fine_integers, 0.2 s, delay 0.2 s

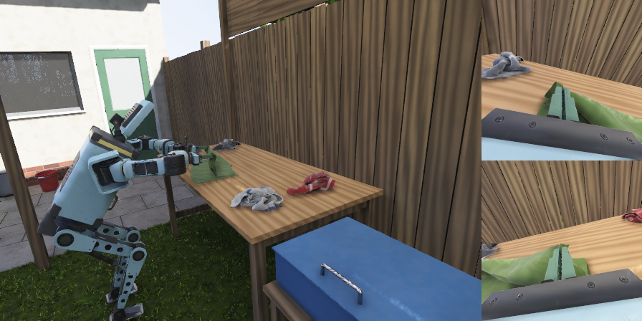R 639 -174 344, 100 -1 -8, -1 -100 0, 4. L 746 188 315, 100 0 -8, 0 -100 0, 3. Base. Camera 42 -1702 776, 45 85 -28, 87 -48 -6
63939,-17395,34353,23068,-59,21276,352,74630,18780,31500,23080,106,21308,274,0,0,0

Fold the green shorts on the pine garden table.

61259,-17087,31541,23571,-52,20720,0,73604,18878,30666,23611,131,20680,64,12,-1,0
